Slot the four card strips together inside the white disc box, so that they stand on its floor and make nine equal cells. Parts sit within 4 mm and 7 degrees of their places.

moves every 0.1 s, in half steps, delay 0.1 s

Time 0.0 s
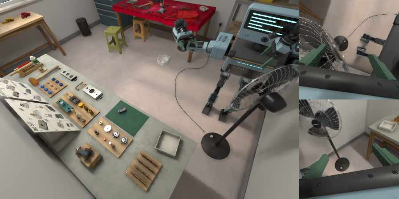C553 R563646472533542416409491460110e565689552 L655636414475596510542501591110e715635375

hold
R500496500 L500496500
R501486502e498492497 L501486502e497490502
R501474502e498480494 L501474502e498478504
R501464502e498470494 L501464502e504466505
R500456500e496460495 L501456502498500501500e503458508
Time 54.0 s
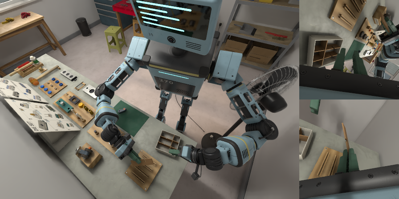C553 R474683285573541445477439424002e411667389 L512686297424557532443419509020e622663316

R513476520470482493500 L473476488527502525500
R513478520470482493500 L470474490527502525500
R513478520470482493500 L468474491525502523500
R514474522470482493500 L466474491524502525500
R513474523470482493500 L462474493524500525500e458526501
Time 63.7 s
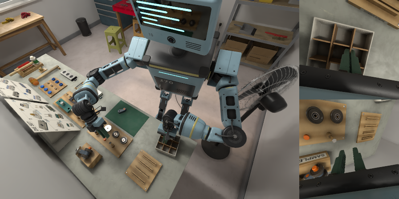C553 R423681317538583460585451479020e394654413 L507718322486593467408500539002e585659307

hold
hold
L500500500500498500518
hold
L500500500500500500500
hold
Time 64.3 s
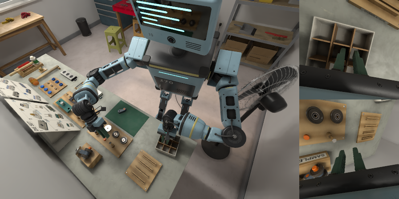C553 R423681317538583460585451479020e394654413 L507718322486593467408499538020e584659307

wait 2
L500484500
L500466500
L501444502
L502430506
L505426514
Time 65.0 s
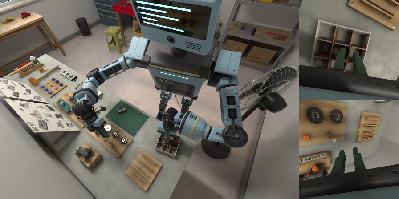C553 R423681317538583460585451479020e394654413 L507707322486593467408499538020e584653305

L509432521
L507446520
L504464512
L502482506
hold
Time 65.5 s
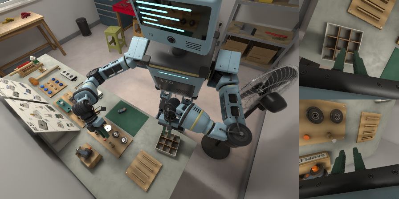C553 R423681317538583460585451479020e394654413 L509694326486593467408500539020e583647304

hold
hold
hold
hold
hold
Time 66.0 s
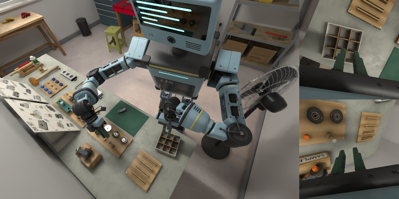C553 R423681317538583460585451479020e394654413 L509694327486593467408500538020e583647304

hold
hold
hold
hold
hold
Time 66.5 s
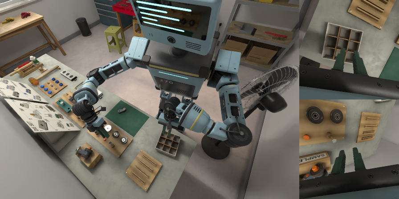C553 R423681317538583460585451479020e394654413 L509694327486593467408500538020e583647304

done
